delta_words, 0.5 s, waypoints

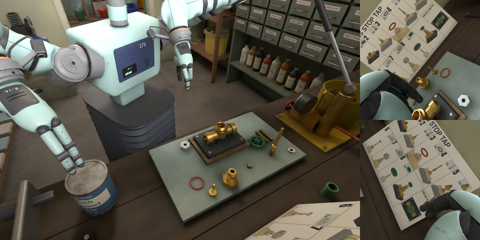R -201 238 207, 0 100 0, 77 0 -63, 81, tips 13 -10 103, 18 89 104, 3 90 105. L 5 302 525, 0 100 0, -37 0 93, 33, tips 13 -7 105, 13 -69 105, 5 -36 62. Base. Camera 533, -1 66 75, 100 2 0

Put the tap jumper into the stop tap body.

R right 0 L right 33 down 59 near 106 cw 9 close 24t500480498i501523497m500500499 B500500500
